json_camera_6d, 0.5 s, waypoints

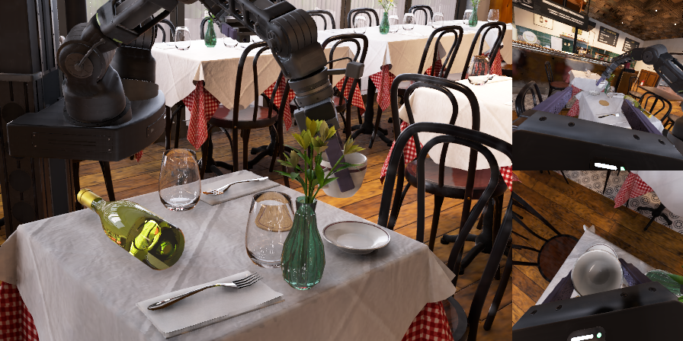R 156 6 1118, 37 89 28, -8 33 -94, 88. L 0 -362 1679, 30 38 -87, -95 8 -29, 110. Camera 1261, 3 -95 -32
{"right": {"position": [0.156, 0.006, 1.118], "rotation": [0.927, -0.324, -0.188, -0.077, 0.326, -0.942], "gripper": 0.088}, "left": {"position": [0.000, -0.362, 1.679], "rotation": [0.041, -0.920, -0.390, -0.954, 0.080, -0.289], "gripper": 0.110}}

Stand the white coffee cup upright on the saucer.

{"right": {"position": [0.189, 0.065, 1.129], "rotation": [0.901, -0.268, -0.341, -0.255, 0.309, -0.916], "gripper": 0.074}, "left": {"position": [0.000, -0.362, 1.679], "rotation": [0.040, -0.920, -0.389, -0.954, 0.080, -0.288], "gripper": 0.110}}
